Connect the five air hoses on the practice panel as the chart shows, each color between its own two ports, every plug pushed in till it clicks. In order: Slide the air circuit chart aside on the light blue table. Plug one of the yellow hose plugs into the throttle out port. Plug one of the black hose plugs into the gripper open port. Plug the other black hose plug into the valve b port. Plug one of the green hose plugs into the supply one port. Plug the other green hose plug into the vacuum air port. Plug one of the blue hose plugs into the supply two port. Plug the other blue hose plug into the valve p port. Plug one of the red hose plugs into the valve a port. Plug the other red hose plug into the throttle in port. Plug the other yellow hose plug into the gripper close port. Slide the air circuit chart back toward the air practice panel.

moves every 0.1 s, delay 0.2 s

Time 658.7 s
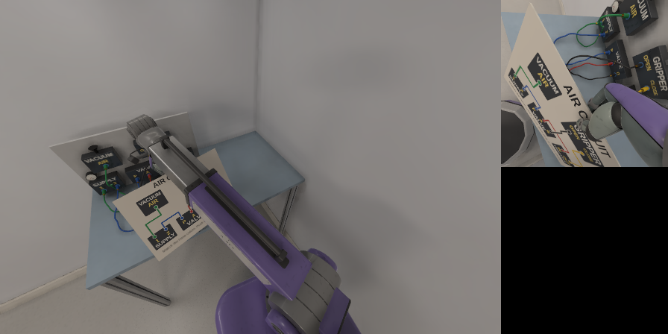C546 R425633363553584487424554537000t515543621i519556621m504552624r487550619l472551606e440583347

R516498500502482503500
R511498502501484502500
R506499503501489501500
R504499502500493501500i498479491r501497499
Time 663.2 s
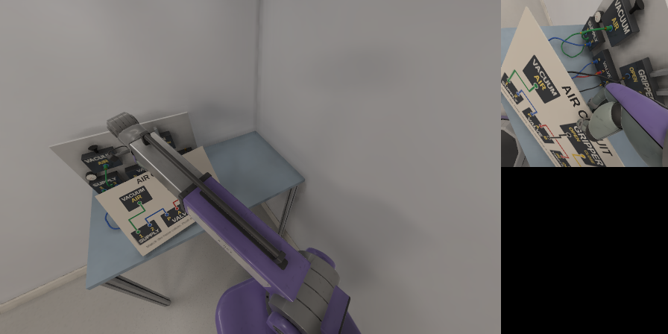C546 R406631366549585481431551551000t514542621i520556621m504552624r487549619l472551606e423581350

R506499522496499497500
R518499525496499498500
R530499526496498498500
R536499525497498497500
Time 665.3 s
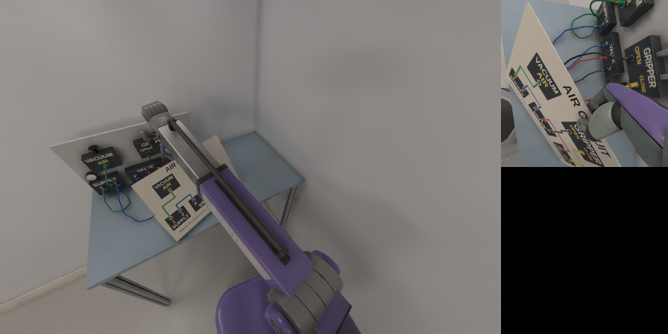C546 R427633385559580488425559528000t515542622i519556621m505552623r488548619l472551606e436582369

R499498503501495501500
hold
hold
hold
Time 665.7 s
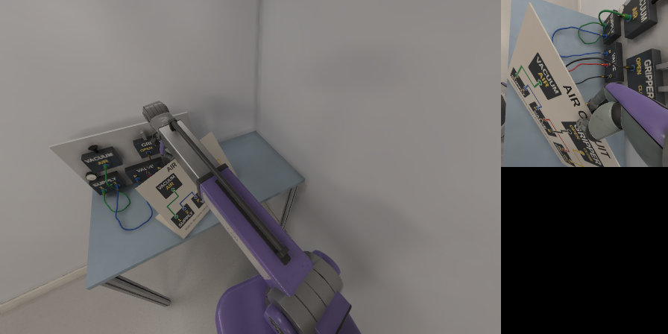C546 R426633387557582497420557519000t515542622i519556621m505552623r488547619l472551606e437582369

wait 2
R507495491502501503500
R512491482504502506500
R514489468506503508500
R510489459506505508500
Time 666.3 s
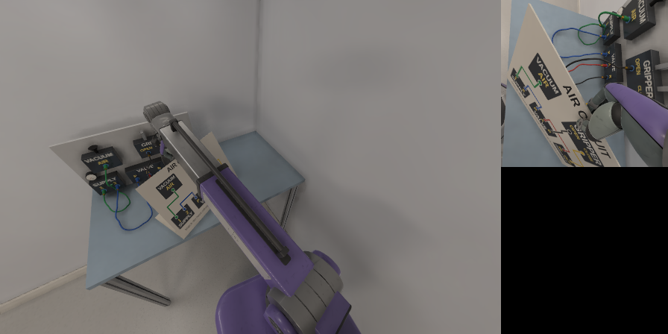C546 R427632385555583498419554521000t515542622i519556621m505552623r488547619l472551606e438582367

R498492453505508507500
R485496453503511505500
R473498455501514502500
R467498460500517501500
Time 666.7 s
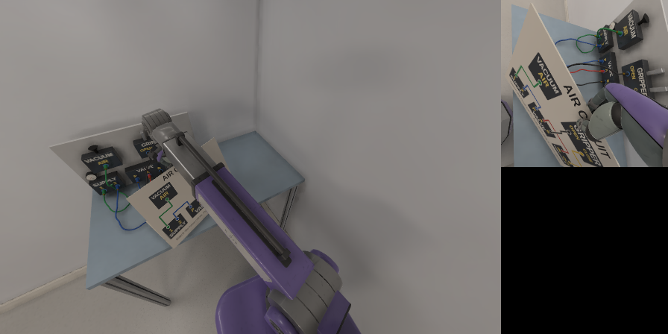C546 R428629369546589500416544531000t515542622i519556621m505552623r488547619l472551606e447580349

R464498471500518500500
R465498482500517500500
R472498502500513500500
R479498518500509501500
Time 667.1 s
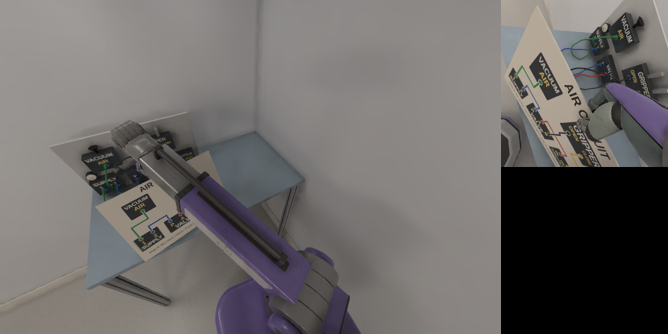C546 R414629354544589491425543550000t515543621i519556621m505552623r488547619l472551606e436580335

R493498530500505501500
R506498534
R521498535500498500500
R531498535501494500500
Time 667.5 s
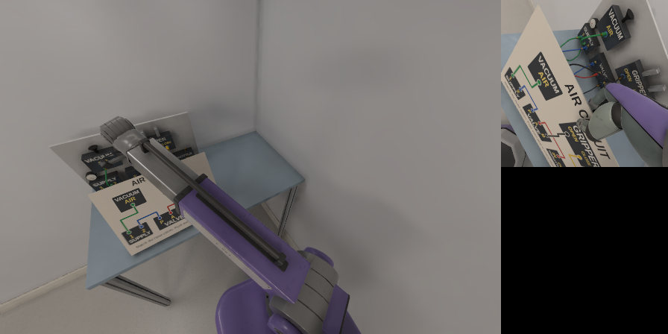C546 R407629361543589485431543558000t515543621i519556621m505552623r488548619l472551606e427579340

R538498535501492501500
R539498535501491500500
R536498535501490499500
R528499532500491498500
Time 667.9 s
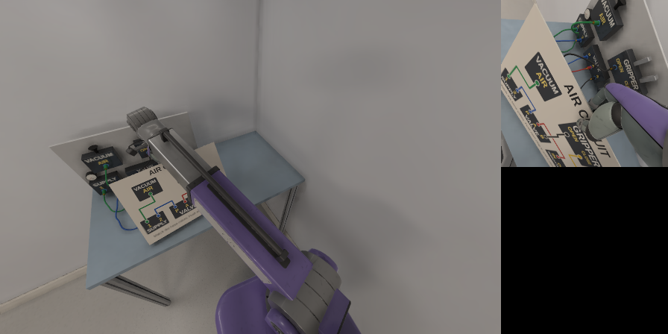C546 R419629376543589489426542552000t515543621i519556621m505552623r488548619l472551606e436579352

R515502527498494498500
R501505521497498497500
R491506516497500496500
R487505513498500496500t501534478m501482489
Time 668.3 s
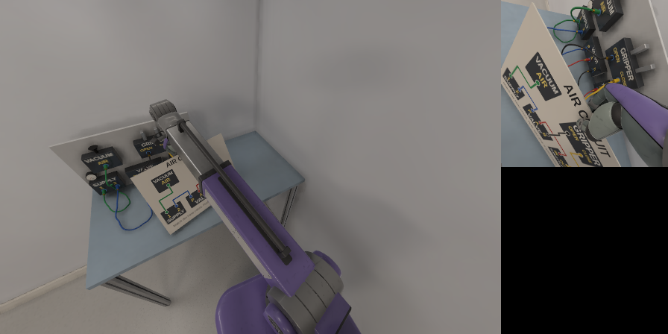C546 R428630388546588491422545543000t515543621i519556621m505552623r488548619l472551606e445580364

R491503508
hold
hold
hold
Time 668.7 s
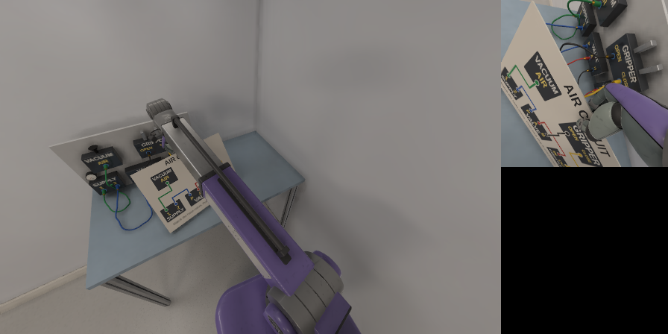C546 R424632392550586489424550541000t515542621i519556621m504552623r488549619l472551606e438582372

R501498500500501500500
hold
hold
R497499493503501503500
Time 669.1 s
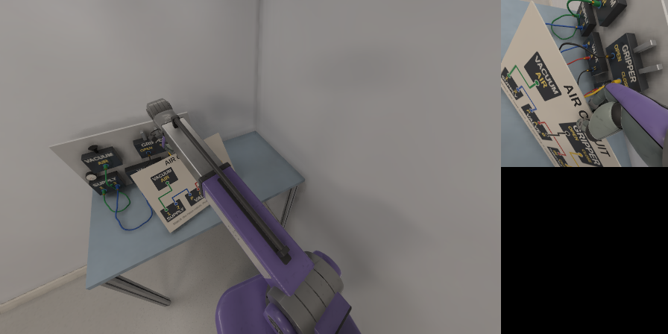C546 R424632393550586488424550541000t515542621i519556621m504552623r488549619l472551606e438582372

R491500487506502506500
R484500486509504508500
R478501489509505508500
R476501494509505508500
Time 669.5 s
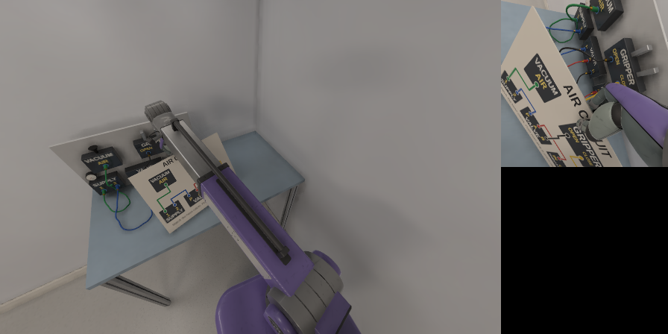C546 R422632390546589492422544545000t514542622i519555621m504551623r488548619l472551606e438582368

R477501498508506507500
R480501503506505506500t503537477i500483493m502484490
R484500508505505505500l501498499
R489501510i499486495m502484491
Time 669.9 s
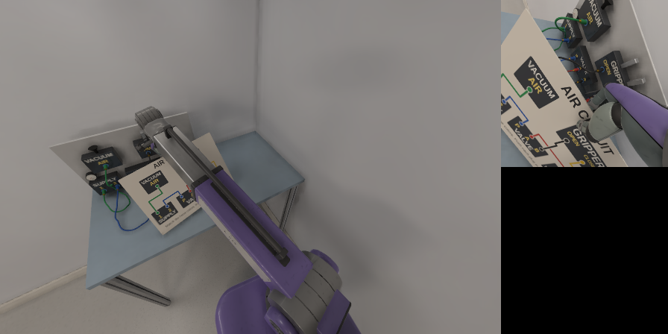C546 R412632389537593500423531556000t514540622i521554621m504551623r488550620l472552607e434583360

R494500508502502502500i495494498
R497499505
R499499502t505538477i498489496r501491496l501497499
Ri499487495
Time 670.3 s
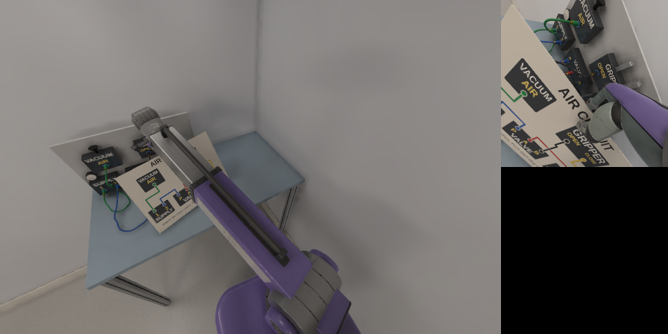C546 R409632391535594500424528559000t513540622i522554621m504551623r488551620l472553607e432583361

hold
hold
Ri498489496
hold
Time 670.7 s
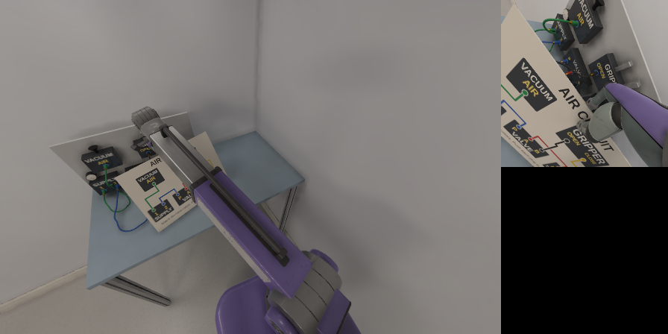C546 R408632391535594500424528559000t513540622i523554621m504551623r486550620l472553607e432583361

R499499502501501501500
R498499505501503501500
R497500507
R497501506t506538477
R498502504
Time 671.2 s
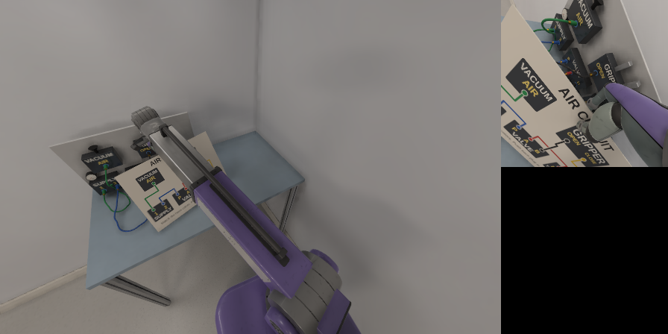C546 R408632392535594500425528560000t513540622i523554621m504551623r486550620l472553607e432583362

R499503502
R500505501t503521491i499495498m501492496r501495498l501498500
Rt499500500i500501500m500501500r500501500l500501500
Rt500499500
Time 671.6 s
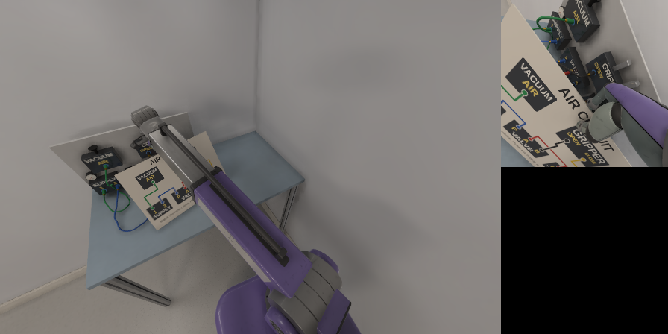C546 R407632394534594500425528560000t513540622i523553621m504551623r486550620l472553607e430583364

Rm500501500r500501500l501500500
Rt502501499i500502501m500501500r500501500l500501500
Rm500502500r500502500l500502500
Rt503499499i500505501m500505500r500506500l501504500
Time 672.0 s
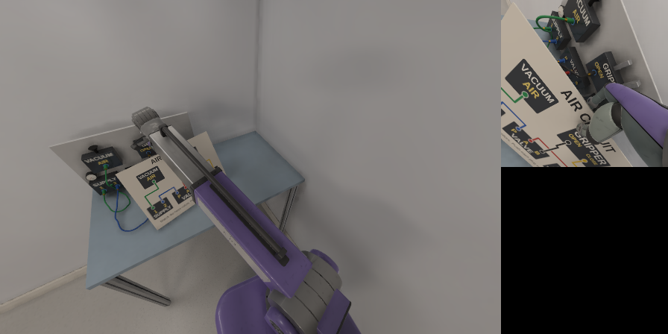C546 R407633394534594500425527561003t511535623i523554621m504552623r486551620l472553607e431584363

Rt504497499i499507502m500509500r501508500l500506500
Rt505494499i499509502m500511500r500511500l500509501
Rt504492498i499510501m500512500r501514500l500512501
Rt504489498i499510500m500511499r501508499l499513501
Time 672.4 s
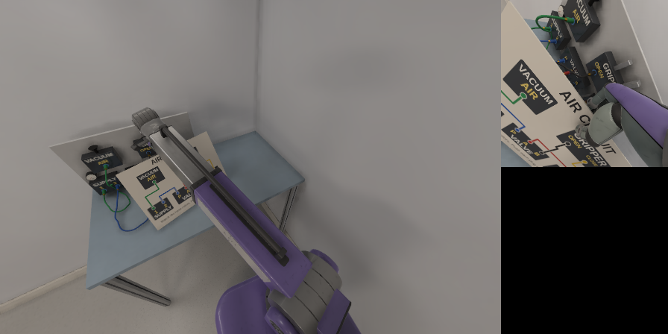C546 R407634394534594500425527561011t512531623i522559622m504556623r486556620l472557607e431585363

Rt502490498i499508500m500508500r501509499l500510500
Rt501492499l500507500
Rt499498500
Rt498503502
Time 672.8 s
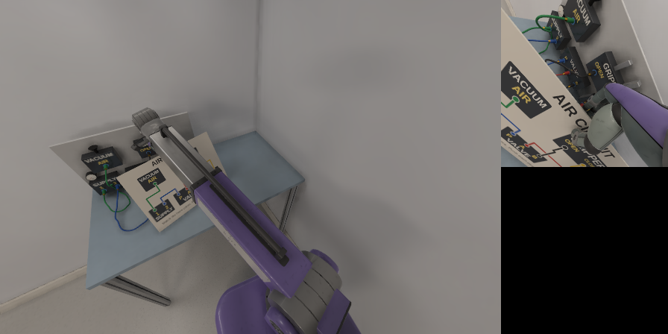C546 R407634394534594500425527561035t517520621i521570624m504570623r487569619l472571608e431585363

hold
Rt498505501
hold
Rt499504500
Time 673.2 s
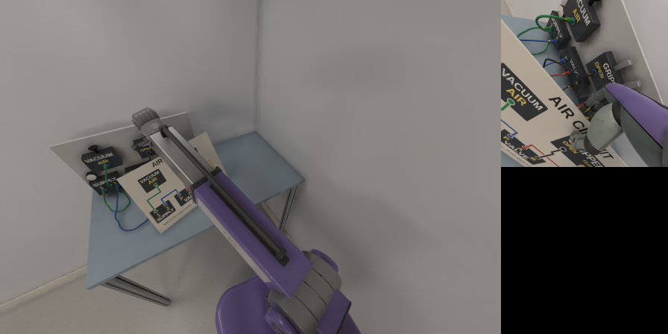C546 R407634394534594500425527561039t516518622i521572623m504572623r487573619l472574608e431585363

hold
hold
Rt499503500
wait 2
R502499499499498500500t500502500i500495500m500495500r500497500l501498500
R503499498498497499500i500494500m500494500r500496500l501496500
R504498497498496499500i500493500m500494500r500496500
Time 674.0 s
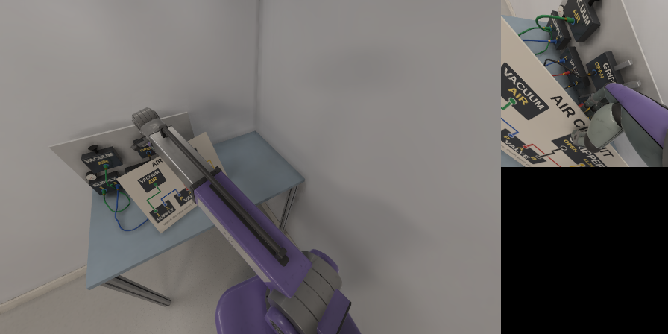C546 R407634394534594500425527561036t515521623i521572623m504572623r487573619l472574608e431585363

R504498496498495498500t500501499i500493499m500494499r500496500l500495500
R505498496498494498500i500493499m500494499r500496500l500496500
R505498496498494498500i500494499m500494500r500496500l500495500
R505497496498495498500i500497500r500496500l500495500
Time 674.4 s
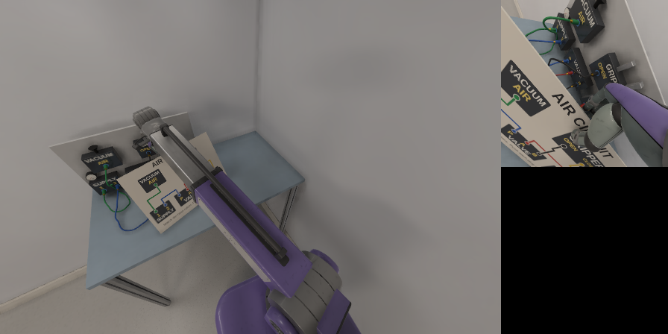C546 R408633393536593500423530556028t515522622i521565623m504565623r487568619l473570608e432584364

R504497496498495498500m500496500r500496500l500495500
R504498497498495499500i500499500m500495500r500496500l500495500
R504498497498496499500i500496499m500495500r500496500l500495500
R504498498498497499500m500495500r500496500l500495500
